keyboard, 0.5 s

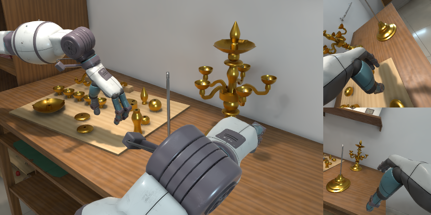R 95 387 566, 3 86 52, 65 -41 64, 119, tips 21 -14 152, 30 130 154, 6 130 155. L -192 559 1153, -8 98 18, -90 -15 42, 63, tips 22 -16 153, 33 -99 155, 9 -100 154. Base. Camera 664, -1 42 91, 100 3 0

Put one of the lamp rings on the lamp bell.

L> a104 r4 w67 i16 e4 l2 z3
